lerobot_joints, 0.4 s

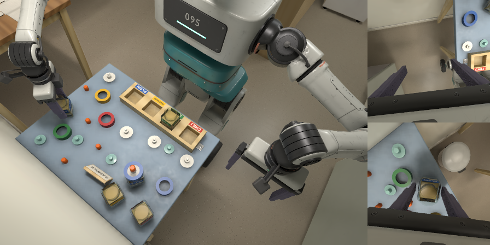R joints 87 53 -96 96 -93 82 -98, 481 -292 49, 0 0 -100, -64 -77 0, 72. L joints 48 77 -28 123 -86 112 -138, 340 370 184, 0 0 -100, 1 -100 0, 128. Torso joints 342. Base. Camera 608 272 800, -42 -22 -88, -60 79 9
{"right_j1.pos": 86.9, "right_j2.pos": 53.4, "right_j3.pos": -96.3, "right_j4.pos": 95.9, "right_j5.pos": -92.8, "right_j6.pos": 81.7, "right_j7.pos": -97.6, "right_grip.pos": 56, "left_j1.pos": 48.1, "left_j2.pos": 76.9, "left_j3.pos": -27.7, "left_j4.pos": 123.1, "left_j5.pos": -85.8, "left_j6.pos": 112.3, "left_j7.pos": -137.6, "left_grip.pos": 100, "t1.pos": 341.8, "forward.pos": 0.0, "left.pos": 0.0, "turn_left.pos": 0.0}

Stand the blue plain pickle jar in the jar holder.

{"right_j1.pos": 86.9, "right_j2.pos": 53.7, "right_j3.pos": -96.3, "right_j4.pos": 96.3, "right_j5.pos": -93.1, "right_j6.pos": 81.4, "right_j7.pos": -97.4, "right_grip.pos": 35, "left_j1.pos": 48.1, "left_j2.pos": 76.9, "left_j3.pos": -27.7, "left_j4.pos": 123.1, "left_j5.pos": -85.8, "left_j6.pos": 112.3, "left_j7.pos": -137.6, "left_grip.pos": 100, "t1.pos": 341.8, "forward.pos": 0.0, "left.pos": 0.0, "turn_left.pos": 0.0}
